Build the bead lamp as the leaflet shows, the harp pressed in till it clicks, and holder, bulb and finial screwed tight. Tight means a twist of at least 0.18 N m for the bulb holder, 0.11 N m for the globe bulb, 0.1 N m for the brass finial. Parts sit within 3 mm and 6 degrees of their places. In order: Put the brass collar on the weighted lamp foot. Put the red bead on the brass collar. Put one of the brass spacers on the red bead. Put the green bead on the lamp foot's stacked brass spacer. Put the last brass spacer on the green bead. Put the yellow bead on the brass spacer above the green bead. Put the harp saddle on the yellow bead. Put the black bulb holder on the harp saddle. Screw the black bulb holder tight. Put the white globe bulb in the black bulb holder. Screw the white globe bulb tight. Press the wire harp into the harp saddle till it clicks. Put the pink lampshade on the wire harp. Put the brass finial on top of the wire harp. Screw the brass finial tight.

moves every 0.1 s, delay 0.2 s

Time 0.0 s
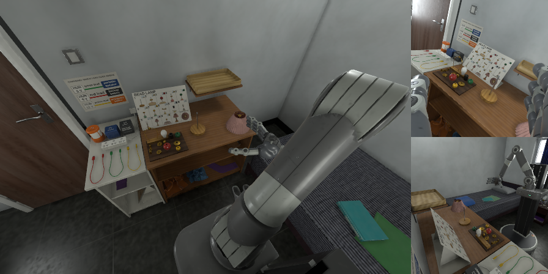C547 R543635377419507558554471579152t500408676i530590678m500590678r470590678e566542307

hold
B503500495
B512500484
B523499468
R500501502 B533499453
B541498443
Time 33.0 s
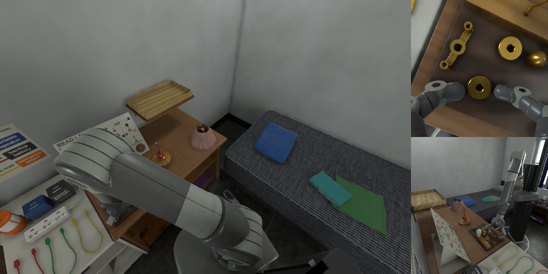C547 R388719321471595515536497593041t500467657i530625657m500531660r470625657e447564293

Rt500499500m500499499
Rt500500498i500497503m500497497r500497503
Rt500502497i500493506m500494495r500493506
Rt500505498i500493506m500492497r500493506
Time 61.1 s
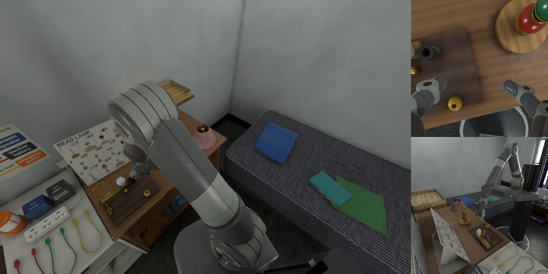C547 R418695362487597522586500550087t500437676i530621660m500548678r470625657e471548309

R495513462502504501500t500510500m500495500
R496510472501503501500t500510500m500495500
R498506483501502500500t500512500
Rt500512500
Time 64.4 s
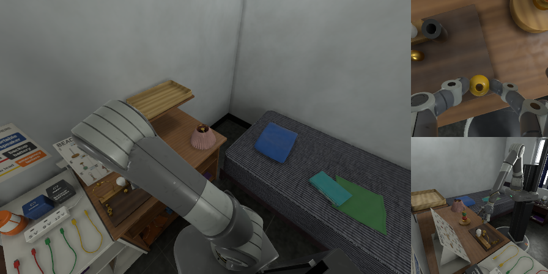C547 R418701353485595527587500549027t500473676i530605671m500524678r470608670e460551297

R508466541500494500500i500494503r500497502
R508467540500494500500r500496502
R509467541500494500500r500499501
R509467541499494501500r500499500
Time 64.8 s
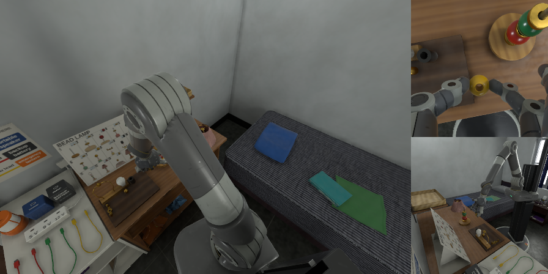C547 R422686371483595525582499557027t500473676i530596676m500524678r470606671e477544310

R508467540499494501500r500498501
R508467540500494500500r500499500
R507472534500494500500r500497501
R505479526500496500500
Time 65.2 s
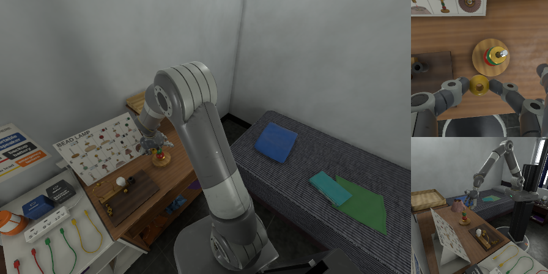C547 R426672389480595523576500565027t500473676i530595676m500524678r470603673e490542317

R503488516500498500500r500495502
R501495506r500495502
Rr500495502
hold
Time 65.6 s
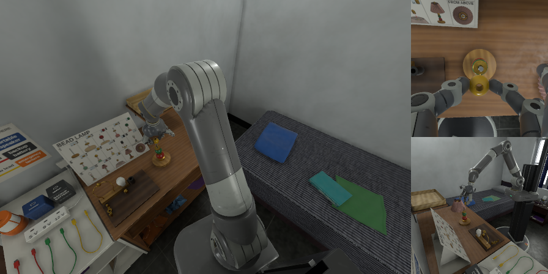C547 R428664398479595522573500569027t500473676i530595676m500524678r470599674e495542321

hold
R495502507
R490504512
R491508512
R494510507
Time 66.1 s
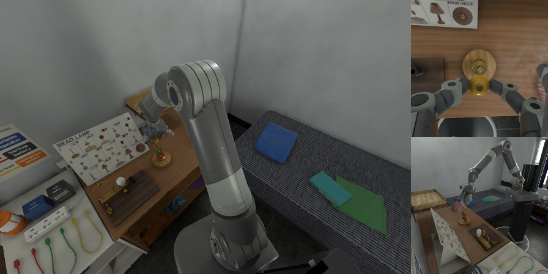C547 R427664400479595522573500569027t500473676i530595676m500524678r470595676e494543323

R497509503
R499509501
R500510500
R501513499
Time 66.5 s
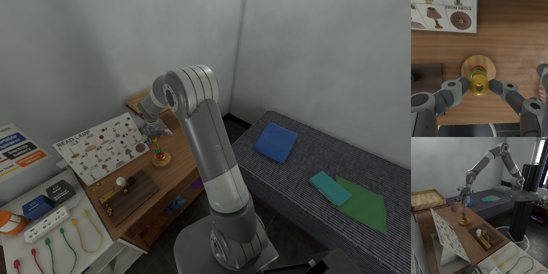C547 R424668403480595522573500569027t500473676i530595676m500524678r470595676e491546326

R500520500
R500526500
R500523500
R500515500
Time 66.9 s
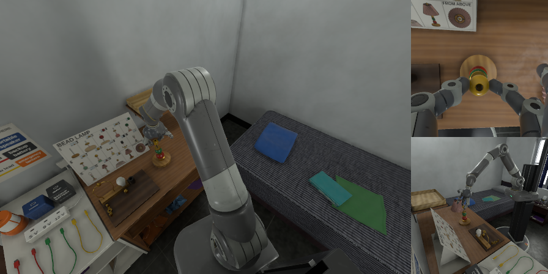C547 R424674403480595522573500569027t500473676i530595676m500524678r470595676e490549329

R501507500
hold
hold
Rt500509497
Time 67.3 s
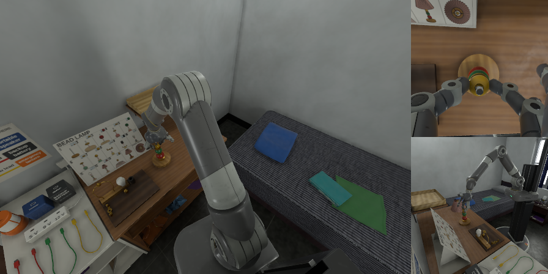C547 R424681403479595522573500569027t500473676i530595676m500524678r470595676e488552331

Rt500499502i500504498m500496500r500504498
Rt500475507i500515492m500522506r500513493
Rt500455506i500519489m500539506r500520488
Rt500444499i500519488m500552501r500522486
Rt500457495i500515489m500542496r500518487
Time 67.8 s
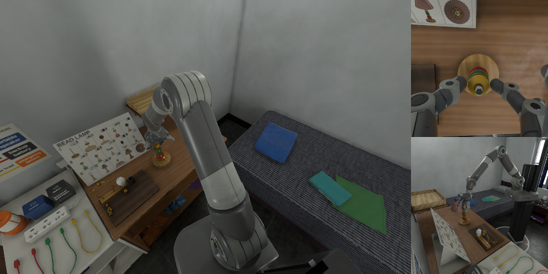C547 R424682403479595522573500569050t500461681i530604672m500534682r470603672e488552331

Rt500473493i500511491m500529494r500510492
Rm500516495
hold
R500498499t500500499m500499499
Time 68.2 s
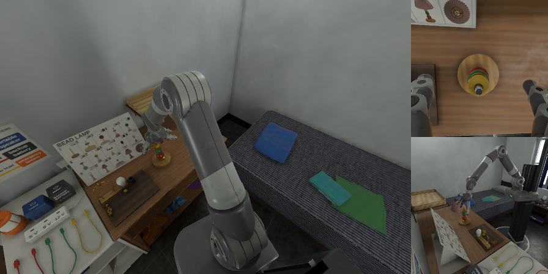C547 R424682403479595522573500569149t500412678i530622659m500585680r470624658e488552331

R501488498t500509499m500488500
R504478495t500510499
R511474484t500510499m500489499
R517476472t500508499m500490499
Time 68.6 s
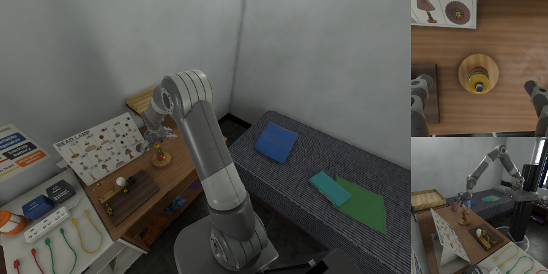C547 R425678403479595522573500569142t500416677i530624657m500581679r470624657e488550330

R512483462t500507500m500489500
R502493456500501500500t500507500m500488500e507483473
R487506457500502500500t500507500m500487500
R476515460t500508500m500488500
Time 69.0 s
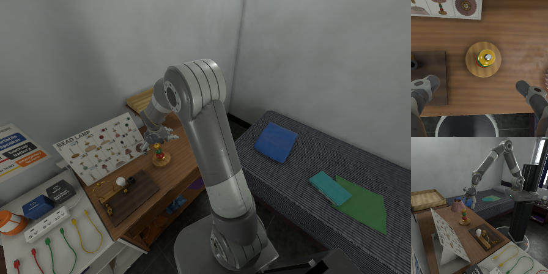C547 R429669389479595523573500568119t500425676i530624657m500567678r470624657e494541319

R469519462500502499500t500508499m500488500
R468520463501502499500t500508500m500488498
R468520464501502500500t500509500m500488493
R468520464501502500500t500510500m500488488
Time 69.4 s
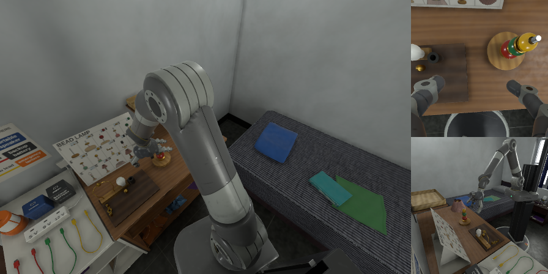C547 R419676372480595524575499566095t500434676i530624657m500552678r470624657e488539311

R468520465501502500500t500510500m500487485
R468520464t500510500m500489489
R468520464501501500500t500509498m500490494
R468519464501502500500t500511491m500493498
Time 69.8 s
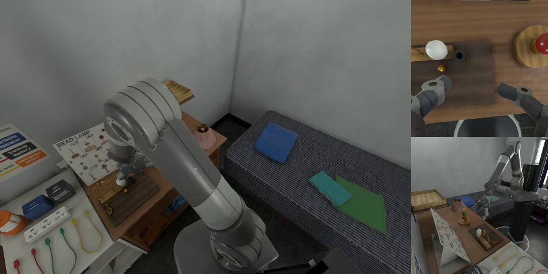C547 R405685356481595525577499564067t500444676i530624657m500534663r470624657e473544303

R468519464502502501500t500512487
R468520464502502501500t500512484
R468520465501502500500t500511489m500499500e473520475
R468520465501502500500t500509494e475521477
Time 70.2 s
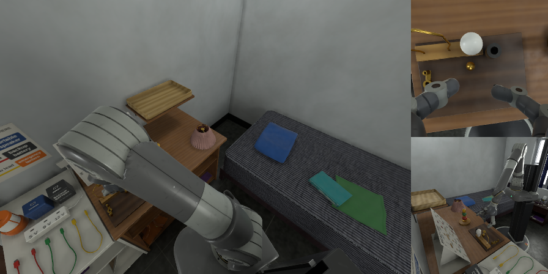C547 R391693340481594527579498561044t500459666i530624657m500526660r470624657e459550292

R469519466t500507498e477522474
R471518467501501500500t500498504m500499500e479522474
R477514474t500500502i500497502m500492497r500497503e484519480
R484510482501501501500t500503500i500500499m500500501r500501500e490513486
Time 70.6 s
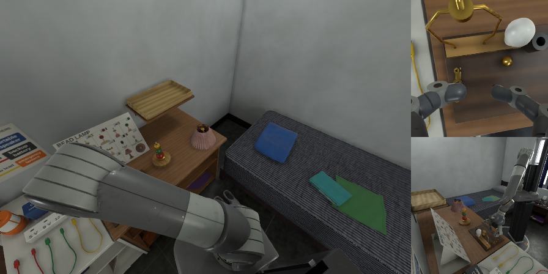C547 R377702325483594529580497559033t500470657i530624657m500526660r470624657e448560281

R492505491i500501499m500502501e495507493
Rr500501499e499502498
hold
hold
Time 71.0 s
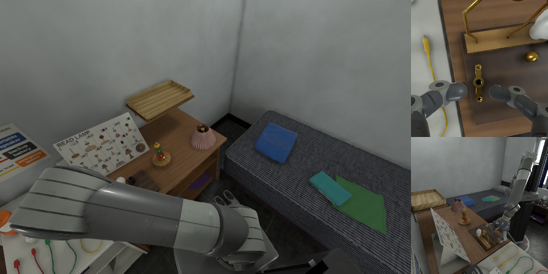C547 R371706318483594530581496558030t500471658i530624657m500525660r470624657e443566274

R501510500r500502498
R501521500
R500524501
R500520500499500500500r500503497
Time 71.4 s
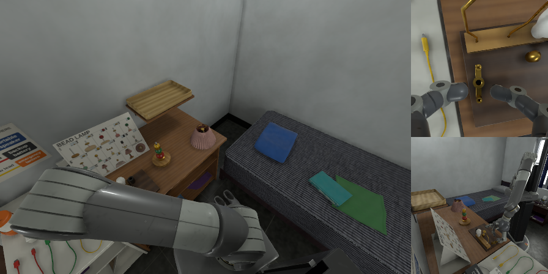C547 R371709318483594530581496558030t500472658i530625657m500526660r470623659e442567274

R501516500
R501512501500500500500
R500506500
hold
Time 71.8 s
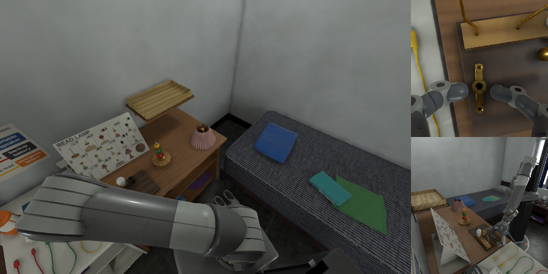C547 R371717318483594529581497558030t500472658i530625657m500526660r470622659e438573274

Rr500502498
Rr500504496
Rr500503498
Rt500504500m500496500
Rt500512500m500488500
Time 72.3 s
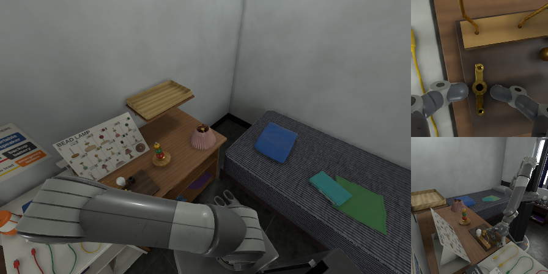C547 R371718318483594530581496558030t500472658i530625657m500526660r470622659e437574274

Rm500488500
Rt500499499m500499499
Rt500499498i500497502m500498497r500497502
Rt500500498i500494505m500497497r500494505
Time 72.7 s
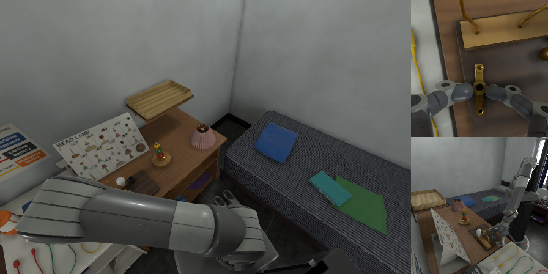C547 R371718318483594530581497558015t500480658i530625657m500518661r470625657e437574274

Rt500503499i500493506m500495498r500493506
Rt500503499i500493505m500495499r500493505
Rt500504498i500492506m500494498r500492506
Rt500505498i500492505m500493497r500492506
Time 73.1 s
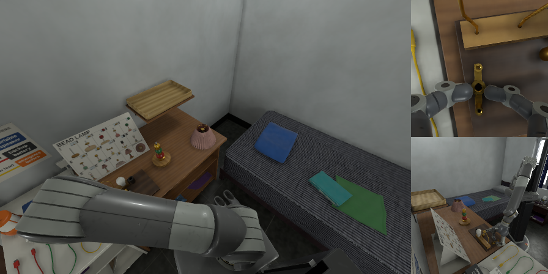C547 R371718318483594530581496558015t500478657i530620661m500517659r470621660e437574274

Rt500506498i500492505m500492497r500492506
Ri500492505
R500500500i500493504r500492506
R500497500t500506497i500493504m500491496
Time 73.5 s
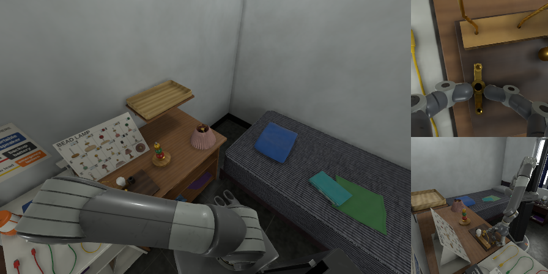C547 R371718318484594530581496558014t500479658i530610668m500516659r470617663e437574274

R500492500i500493504r500492505
R501481502i500494503m500491495r500492505
R504470507500499501500i500494503r500492505
R512465518500497501500i500495503r500492505
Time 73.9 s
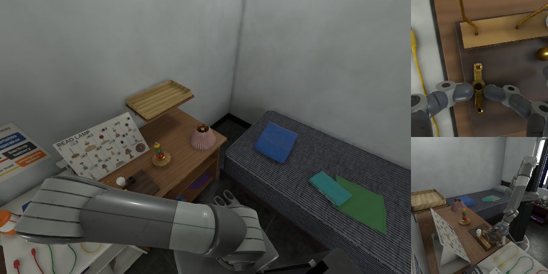C547 R371716318484594530581496558014t500479658i530601673m500516660r470611667e438573274

R521467530500496500500i500497502r500492505
R526470538499495500500r500491504
R527473539499495500500
R528474540500495499500
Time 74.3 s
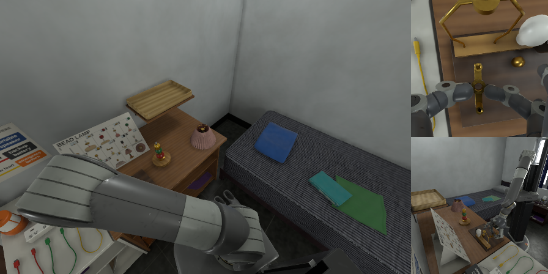C547 R376703326481594530579496561014t500479658i530595676m500516660r470602673e446562279

R528474540500495499500
R528474541500495500500
R528474540499494500500e535482534
R527474540499494500500e536484533
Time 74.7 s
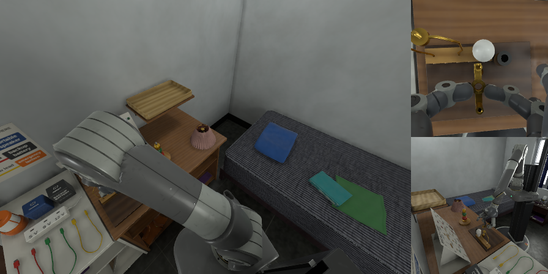C547 R388691343479594528574496567014t500479658i530595676m500516660r470595676e459551293

R528474541500495500500e536487529
R528475540500495500500
R528474540500495500500
R528474540499495500500
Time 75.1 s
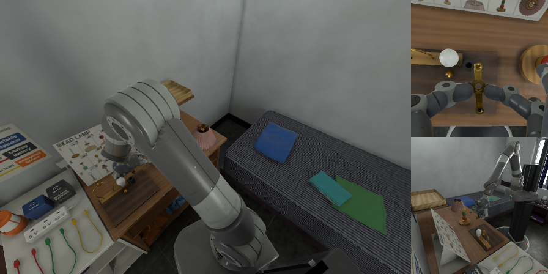C547 R400680361477594526568497574014t500479658i530595676m500516660r470595675e474544306

R527474540499494500500
R528475540500494500500
R527476539500495500500
R523484534500496500500
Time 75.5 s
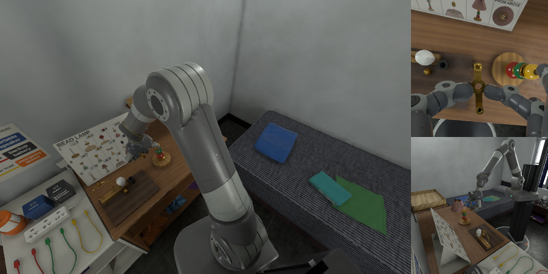C547 R413668379475594523561497579014t500479658i530595676m500516660r470595675e489540315

R519495528500496500500
R512509517
R505517508
R501513502
